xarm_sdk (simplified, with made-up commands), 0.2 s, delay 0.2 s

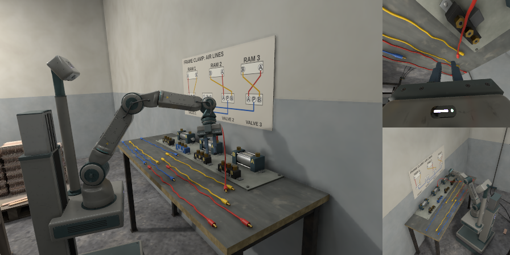R 584 -209 130, -13 -47 -87, 87 -48 13, 24. Base. Camera 242 -1088 429, 27 94 -20, 96 -29 -4
arm.set_servo_cartesian([584.2, -208.9, 129.8, 171.7, 28.3, 56.9])
arm.set_gripper_position(183)
base.move(0.0, 0.0, 0.0)

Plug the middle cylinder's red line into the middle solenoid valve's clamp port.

arm.set_servo_cartesian([580.7, -250.8, 92.6, 179.8, 35.9, 65.0])
